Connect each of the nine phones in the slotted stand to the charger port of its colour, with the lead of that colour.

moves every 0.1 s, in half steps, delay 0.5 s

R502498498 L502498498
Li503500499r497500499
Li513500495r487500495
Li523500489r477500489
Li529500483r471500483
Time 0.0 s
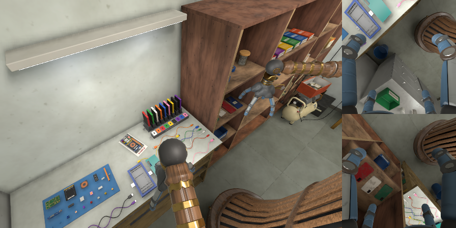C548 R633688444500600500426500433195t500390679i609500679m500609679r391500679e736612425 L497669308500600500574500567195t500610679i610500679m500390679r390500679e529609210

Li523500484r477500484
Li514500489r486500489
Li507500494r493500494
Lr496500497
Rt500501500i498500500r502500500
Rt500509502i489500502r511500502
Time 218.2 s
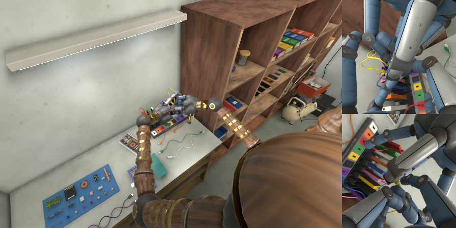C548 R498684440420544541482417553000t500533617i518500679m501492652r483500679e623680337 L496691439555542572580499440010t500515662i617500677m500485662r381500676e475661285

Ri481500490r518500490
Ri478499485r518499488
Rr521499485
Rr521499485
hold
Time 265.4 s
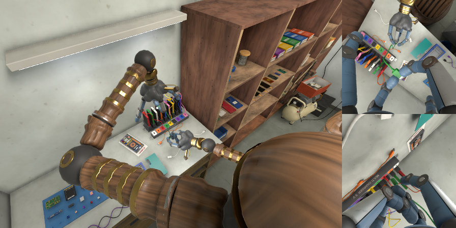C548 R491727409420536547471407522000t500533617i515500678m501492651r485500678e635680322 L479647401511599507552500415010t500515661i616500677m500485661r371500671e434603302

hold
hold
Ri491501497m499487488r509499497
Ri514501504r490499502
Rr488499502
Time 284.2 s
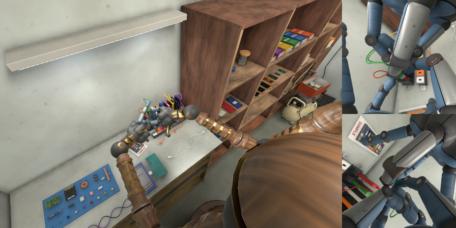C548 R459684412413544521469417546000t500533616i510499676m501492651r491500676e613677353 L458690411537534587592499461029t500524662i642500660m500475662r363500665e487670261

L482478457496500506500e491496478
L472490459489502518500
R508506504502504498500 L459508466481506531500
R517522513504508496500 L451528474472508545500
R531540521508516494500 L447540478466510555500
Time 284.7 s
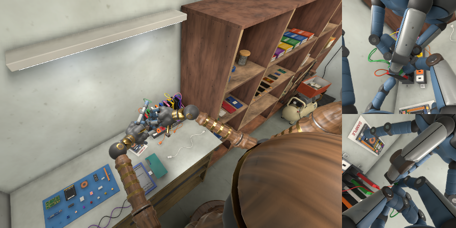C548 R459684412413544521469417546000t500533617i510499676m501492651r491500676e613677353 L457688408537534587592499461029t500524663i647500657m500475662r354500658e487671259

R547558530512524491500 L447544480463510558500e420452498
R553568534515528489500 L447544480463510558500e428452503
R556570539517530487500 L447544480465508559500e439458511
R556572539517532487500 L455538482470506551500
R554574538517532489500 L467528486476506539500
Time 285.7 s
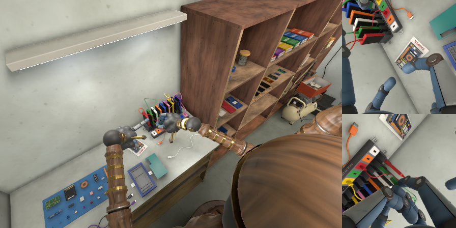C548 R474705424429549551471414542000t500533617i510499676m501492651r491500676e618679342 L430703391499583555570541441029t500524663i646500658m500475662r354500658e463656253

R498540550 L502498500
R497524532
hold
hold
R504496498
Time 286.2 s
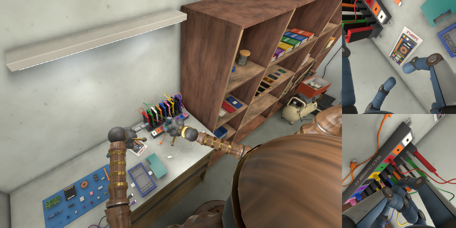C548 R484725438446547570473412538000t500532617i510499676m501492651r491500676e616679344 L427705390489587549564543437029t500524663i646500658m500475662r354500658e461654255

hold
hold
hold
R502498502 L502500502
hold
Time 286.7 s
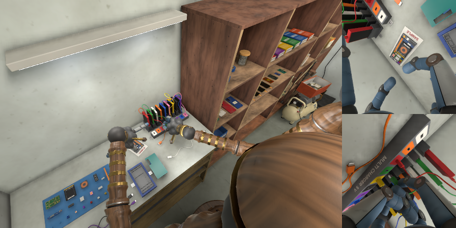C548 R483731445447547571472412538000t500533616i510499676m501492651r491500676e613678350 L427706390490587549564543437029t500524663i646500658m500475662r354500658e461654255

R502498500
hold
hold
R502508498500508506500
R502518498497512512500
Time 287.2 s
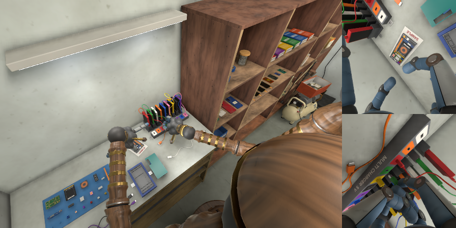C548 R483731446447547571472412538000t500532617i510499676m501492651r491500676e613678350 L427706390490587549564543437029t500524663i646500658m500475662r354500658e461654255

R502518500500508510500
R504512500
R504510498
R504510498
R504512498
R504514498
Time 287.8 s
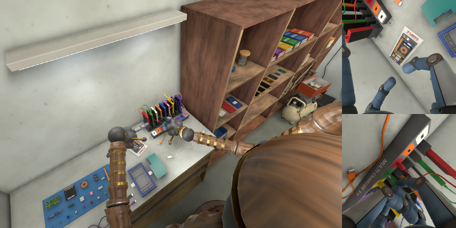C548 R483733446449545573479411540000t500533617i510499676m501492651r491500676e612677351 L427706390490587549564543437029t500524663i646500658m500475662r354500658e461654255

hold
R504506498 L502498500
hold
hold
R504510498
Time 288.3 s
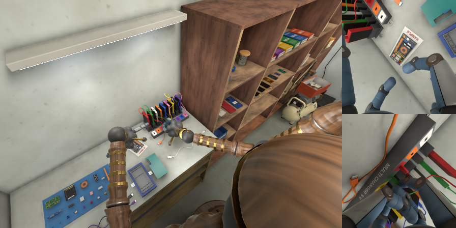C548 R483736446449544574480410539000t500533617i510502676m501492651r491502676e611677351 L427706390490587549564543437029t500524663i646500658m500475662r354500658e461654255

R506514498
R506516498
R504514498
Rt500502505
hold
R504504500
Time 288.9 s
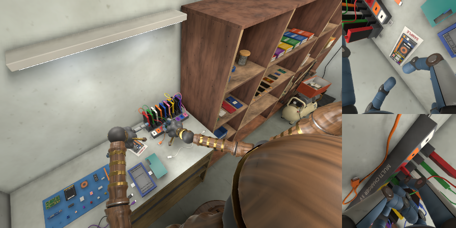C548 R483737446449544574480410539000t500532617i510504676m501492651r491504676e611677351 L427706390490587549564543437029t500524663i646500658m500475662r354500658e461654255

R504498500
R502494500
R502492500
hold
R504496498
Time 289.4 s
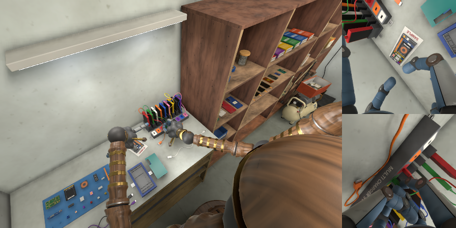C548 R483738446449544574480410539000t500533617i510505676m501492651r491505676e610677352 L427706390490587549564543437029t500524663i646500658m500475662r354500658e461654255

hold
hold
Ri503500498r497500499
Ri511500501r489500501
hold
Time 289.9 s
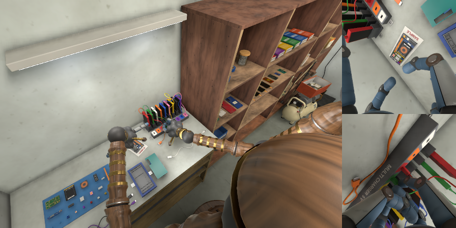C548 R483737446449544574480411540000t500532617i510501676m501492651r491501676e611677351 L427706391490587549564543437029t500524663i646500658m500475662r354500658e461654255

Ri511500500r488500501
Ri503500501r495500502
Ri500500501r496499504
Rt500502504i498500502r503498502
Rr507496501
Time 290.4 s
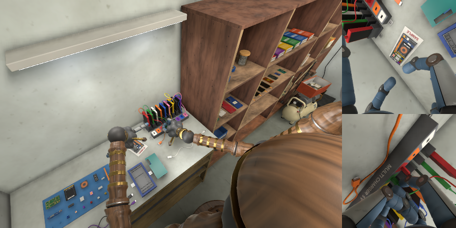C548 R483737446449544574479411540000t500533616i515500676m501492651r486501676e611677351 L427706390490587549564543437029t500524663i646500658m500475662r354500658e461654255

Rt500502505r507495500
Rr506496500
Ri499500501r499500500
Rr497502500
Rr496503500
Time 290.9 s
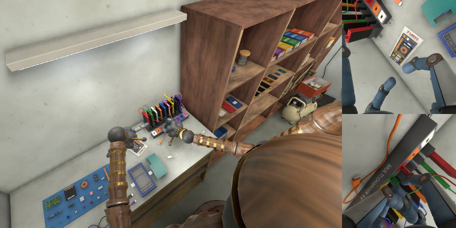C548 R483737446449544574479410540000t500533617i519500677m501492651r481501678e611677351 L427706390490587549564543437029t500524663i646500658m500475662r354500658e461654255

hold
R506494494i500500501r497502501 Lt500506500m500494500
R515488483r496502502 Lt500511503m500488504
R525478469r498501501 Lt500514509m500484512
R532466459r500499500 Lt500512512m500486513
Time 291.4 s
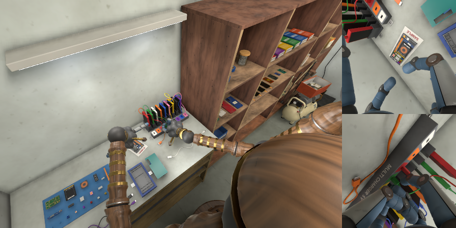C548 R483737446449544574479411540000t500533617i518500678m501492651r485498678e611677351 L427706390490587549564543437029t500524663i646500658m500475662r354500658e461654255

R536450464 Lt500508509
R533432477502500500500
R530418495r501500500
R528406507504498498500
R525400513504496498500 Lt500501500
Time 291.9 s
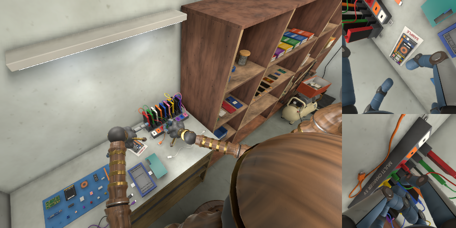C548 R487734441449545573479411540000t500533617i518500679m501492651r481501680e614678346 L427706391490587549564543437055t500537669i646500658m500462670r354500658e461654255

R525400513
R528400511504498500500t500502504
R528398511504498498500
R527400515504498498500t500502505 L514502503498500500500
R527402517 L531510513494500498500
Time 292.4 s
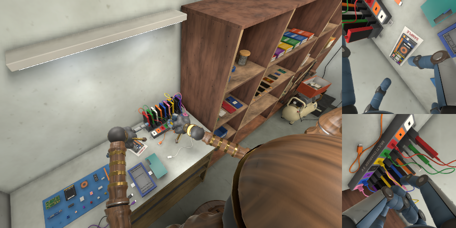C548 R495712438448544573478410538000t500532617i518500679m501492651r482500679e622680335 L427706390490587549564543437066t500542675i646500658m500457676r354500658e461654255

R531404521502498500500 L555518528488500497500e492494546
R539408530 L576528539482500497500e491490566
R542412538 L590534544478500497500e496490580
R542412540 L594534546478500497500e500490588
R544412540 L592534544478502495500e504488592
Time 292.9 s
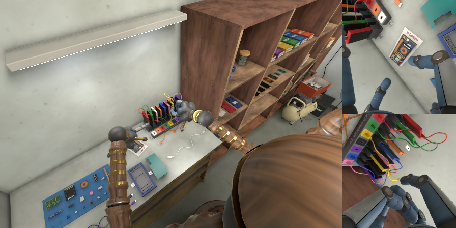C548 R502685441447543573475410535000t500533617i518500679m501492651r482500679e624680333 L429706391490587548564542436066t500543675i646500658m500457676r354500658e461654256

R544414538t500502504 L588538542476502495500e508486596
R542414538 L578546538474500495500e513480603
R540418536t500502505e489488564 L567558533472500495500e511468609
R537428532 L553560526472500495500e513464607
R531444527 L537552520476500495500
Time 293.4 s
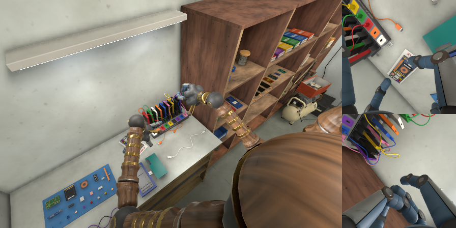C548 R512660451446543573475410535000t500533617i518500679m501492651r482500679e621680340 L450716402493595531566528430066t500543675i646500658m500457676r354500658e460652273

R519460517 L524538511482500495500
R510478504 L512516503
R504492496
hold
R500498496t500502504
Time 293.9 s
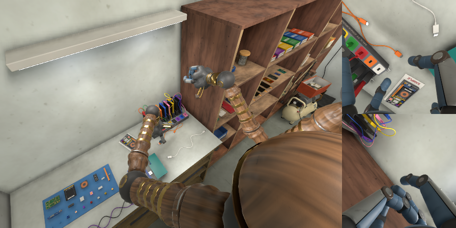C548 R522639461446543573475410535000t500533616i518500679m501492651r482500679e618677354 L468731411499600506566505425066t500543675i646500658m500457676r354500658e463646301

L500500498
Rt500502505
R500500500 L500500498
hold
L500498496
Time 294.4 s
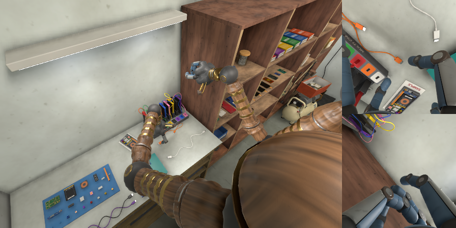C548 R524635462446542573475409534000t500533617i518500679m501492651r482500679e617676358 L470734412500600500567500425066t500543675i646500658m500457676r354500658e466644309

hold
hold
L512506495498500500500
Rt500502504 L526514491494500500500
L541522488490500500500
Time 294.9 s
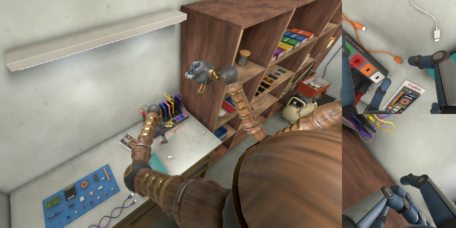C548 R523635462446542573475409535000t500533616i518500679m501492651r482500679e617676358 L470735412500600500566500425066t500543675i646500658m500457676r354500658e466644309

Rt500502505 L549526486488498499500
L545528486490498500500
L533526489492498500500
L518524493
L506520496
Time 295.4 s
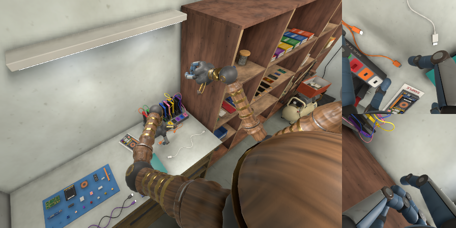C548 R523635462446542573475409535000t500533617i518500679m501492651r482500679e617676358 L473737410501600497567498425066t500543675i646500658m500457676r354500658e467645309

L500516498e503494512
L500510498
Rt500502504 L496504494
L491500488
Rt500502505 L485498483m500499500
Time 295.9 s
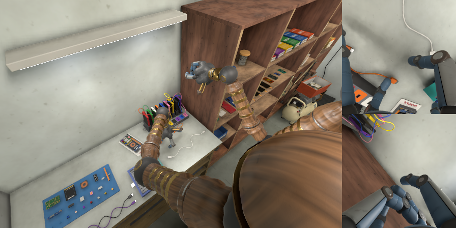C548 R524635462446542573475409535000t500533617i518500679m501492651r482500679e617676358 L482745408501599490568492427066t500543675i646500658m500457676r354500658e473647314

L479498481
L481500481
L487498485
L496488492
L502482498
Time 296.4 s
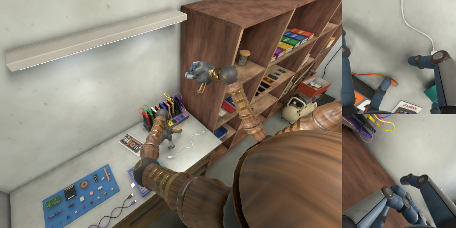C548 R524635462446542573475409535000t500533617i518500679m501492651r482500679e617676358 L481747407501600490568492427065t500543675i646500658m500458675r354500658e473647314

L502486498
Rt500502504 L502494498
hold
Rt500502505
hold
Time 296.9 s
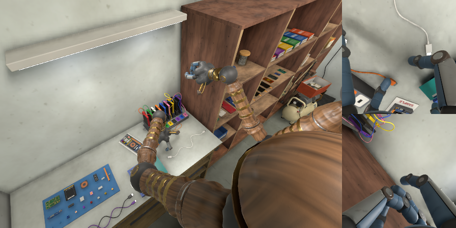C548 R523635462446542573475409535000t500533617i518500679m501492651r482500679e617676358 L477746404501600490567492427066t500543675i646500658m500457675r354500658e471648309

hold
hold
L502496498
hold
hold
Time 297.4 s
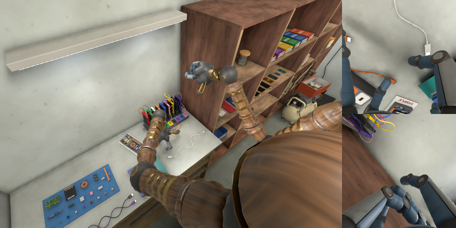C548 R523635462446542573475409535000t500533617i518500679m501492651r482500679e617676358 L477745404501600490568492427066t500543675i646500658m500457675r354500658e471648309

Rt500502504
hold
Rt500502505 L494494498t500496494m500506493
L484490501504500500500t500491489m500511487
L470482507508500500500t500489489m500512489
L456476510512500503500t500489493m500510494
L454476510512500503500m500510498
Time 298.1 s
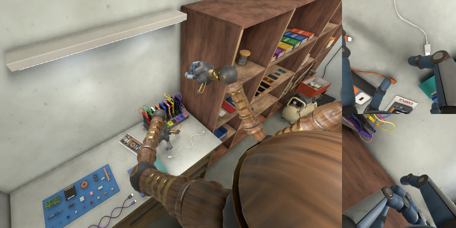C548 R523635462446542573475409535000t500533617i518500679m501492651r482500679e617676358 L477744404501600490568492427066t500543675i646500658m500457675r354500658e471648309

L464480508508502502500m500506499e482486495
L478486505506502500500t500498500m500506500
Rt500502504 Lt500498500m500503500
Lt500497500
Rt500502505 L502498498t500496500
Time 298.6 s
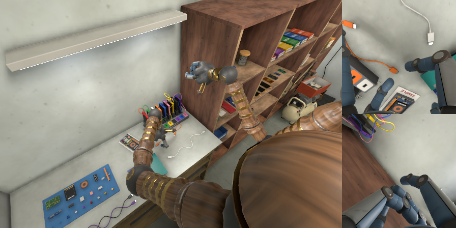C548 R523635462446542573475409535000t500533617i518500679m501492651r482500679e617676358 L469740406500600497568497426039t500530663i646500658m500470663r354500658e468647307

Lt500497499m500503499r501500501
L502506500t500498500m500501500r499500500
L502522502500502502500
L502536504m500499500
L504544504500504500500m500499500
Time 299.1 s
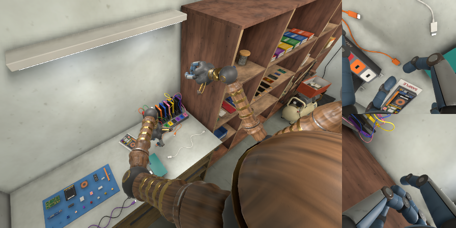C548 R523635462446542573475409535000t500533617i518500679m501492651r482500679e617676358 L465738407500600500567500426028t500525663i646500658m500477663r354500658e465646305

L502544502
Rt500502504 L502536500
L502526498
Rt500502505 L502518498
L500508498
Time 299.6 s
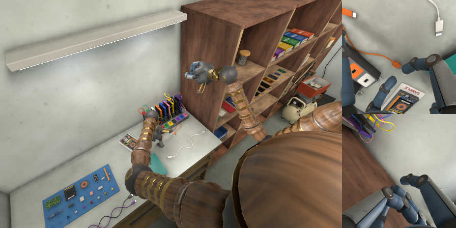C548 R523635462446542573475409535000t500533617i518500679m501492651r482500679e617676358 L465744408500600500566500425025t500523663i646500658m500478663r354500658e467646307

L500502498
hold
hold
L502504498m500499501
L502506498
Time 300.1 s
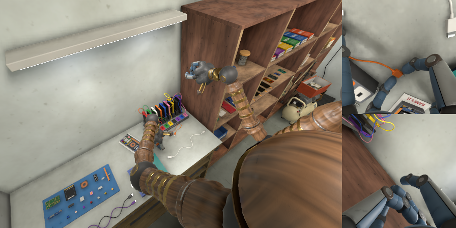C548 R523635462446542573475409535000t500533617i518500679m501492651r482500679e617676358 L466753409500600500565500424025t500522663i646500658m500478662r355500658e471647310

Rt500502504
Lm500499502
Rt500502505 Lt500501502
hold
Lt500499502m500501502
Lt500496501m500504501
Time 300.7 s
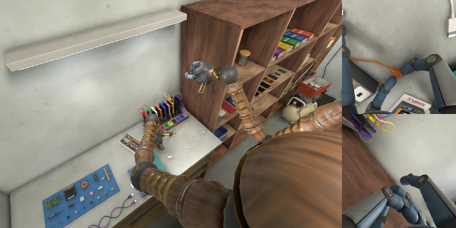C548 R523635462446542573475409534000t500533617i518500679m501492651r482500679e617676358 L465753409500600500565500424024t500522662i646500658m500478662r355500658e471647310

L502506496
Lt500496500m500504500
Lt500496501m500504501
Rt500502504 Lm500504501
Lt500497498i498500501m500506496r501500501
Rt500502505 Lt500492493i495500504m500514489r504500504
Lt500488489i492500507m500521482r508500507
Li492500506m500519485r509500508
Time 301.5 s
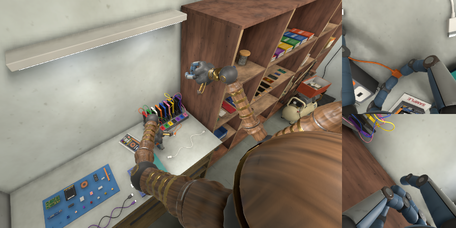C548 R523635462446542573475409535000t500533617i518500679m501492651r482500679e617676358 L465753409500600500565500424015t500517662i646500658m500483662r355500658e471647310

Lt500488491i492500506m500520485r508500506
Li492500506r510500508
Li492500506r510500507
hold
Rt500502504
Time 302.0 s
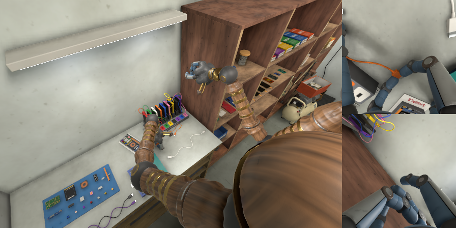C548 R523635462446542573475409535000t500533617i518500679m501492651r482500679e617676358 L465753409500600500565500424010t500515661i642500661m500485661r358500661e471647310

hold
Rt500502505
L502502496
L500490494e492494502
L496476492500502500500i492500506e484492493
